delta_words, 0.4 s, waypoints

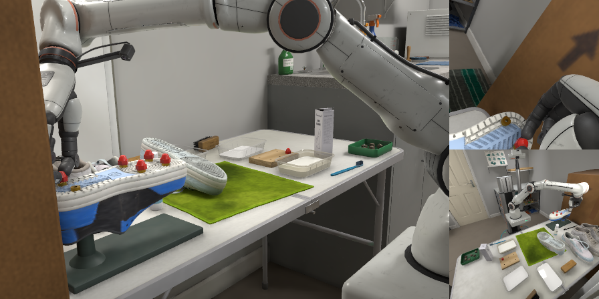R -275 217 677, 0 100 -3, -12 -3 -99, 3, tips 24 48 154, 26 82 156, 9 62 104, -14 57 92, -30 56 83. Base. Camera 1072, -1 24 97, 100 3 0

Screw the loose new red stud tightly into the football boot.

R right 1 up 1 away 2 cw 31 close 3t500504499i500496499m500500492r500500493l500502494 B500500500
